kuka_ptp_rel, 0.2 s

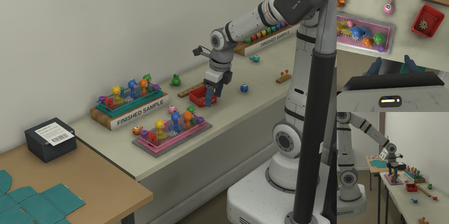R joints 3 -8 135 6 45 -24, 394 21 104, 14 5 -99, 29 -96 0, 66. Torso joints 341. Camera -601 1118 945, 64 -57 -52, -68 -73 -3

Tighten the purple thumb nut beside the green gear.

PTP_REL {A1 4.71, A2 -0.18, A3 -4.44, A4 -2.02, A5 8.42, A6 -3.23}
GRIP(69.7)
